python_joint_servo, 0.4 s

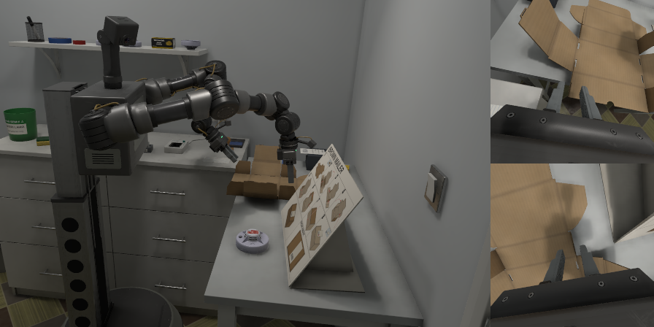R joints 107 -7 -133 44 -64 36 -23, 701 -96 93, 14 -3 -99, -19 -98 0, 30. L joints 108 24 -120 141 -74 -50 16, 501 178 72, 69 -13 -71, -18 -98 0, 30. Torso joints 722. Base. Camera 415 -1417 628, 8 94 -34, 100 -7 4
right.servo_j([1.867, -0.128, -2.319, 0.770, -1.123, 0.634, -0.402])
right.gripper.move(0.030)
left.servo_j([1.889, 0.415, -2.100, 2.455, -1.289, -0.874, 0.281])
left.gripper.move(0.030)
torso.move(0.722)
base.move(0.000, 0.000, 0.000)

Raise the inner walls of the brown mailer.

right.servo_j([1.816, -0.144, -2.335, 0.716, -1.108, 0.629, -0.413])
right.gripper.move(0.027)
left.servo_j([1.843, 0.454, -2.092, 2.380, -1.204, -0.888, 0.128])
left.gripper.move(0.027)
